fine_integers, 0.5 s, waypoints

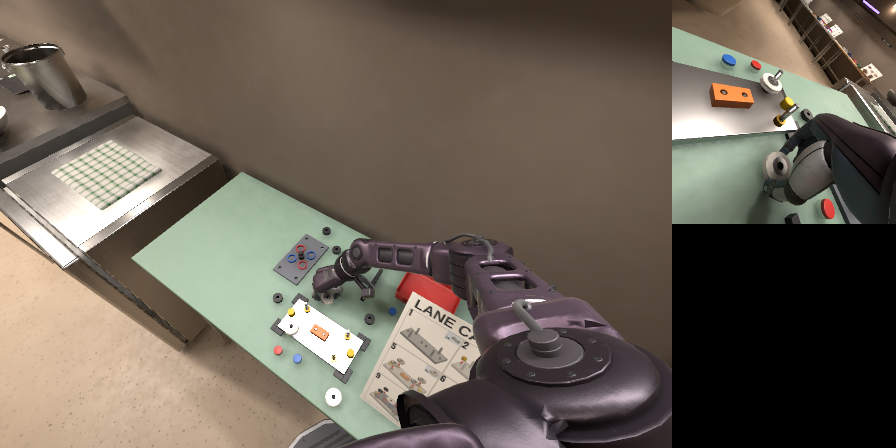R 441 -165 14, 0 0 -100, 33 94 0, 18, tips 13 17 104, 13 60 105, 5 37 61, -9 34 54, -18 33 49. Base. Camera 119 -36 759, 56 -27 -78, -44 -90 0
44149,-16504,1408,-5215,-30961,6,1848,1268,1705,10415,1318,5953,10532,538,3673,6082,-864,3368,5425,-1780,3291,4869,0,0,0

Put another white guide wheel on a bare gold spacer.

44068,-16055,9076,-3593,-31235,12,348,1373,3036,10134,1419,4553,10132,541,3678,5486,-861,3364,5117,-1738,3296,4481,8,-1,2
